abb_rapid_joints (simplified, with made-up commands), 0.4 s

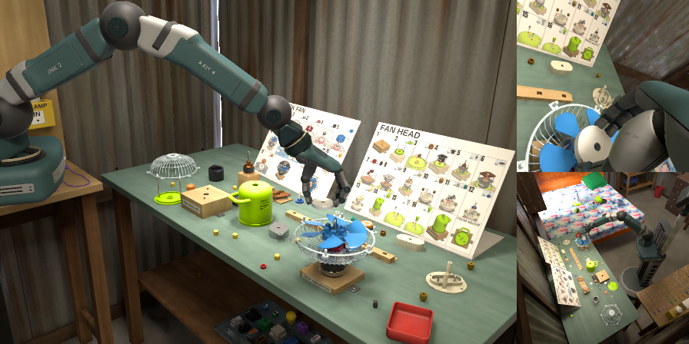R joints 19 51 75 17 0, 739 -216 193, 1 0 -100, 95 -32 1, 44, tips 16 16 124, 21 74 125, 4 75 125. Torso joints 713. Base. Camera 320 -1132 615, 26 91 -33, 96 -28 0
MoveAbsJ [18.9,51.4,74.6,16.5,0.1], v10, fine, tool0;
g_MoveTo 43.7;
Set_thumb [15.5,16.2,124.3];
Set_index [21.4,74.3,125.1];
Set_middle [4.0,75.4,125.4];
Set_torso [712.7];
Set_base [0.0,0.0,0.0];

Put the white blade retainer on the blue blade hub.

MoveAbsJ [20.7,56.7,66.1,19.6,0.0], v100, fine, tool0;
g_MoveTo 29.0;
Set_thumb [16.3,26.6,123.0];
Set_index [20.4,68.2,124.1];
Set_middle [4.3,71.2,124.6];
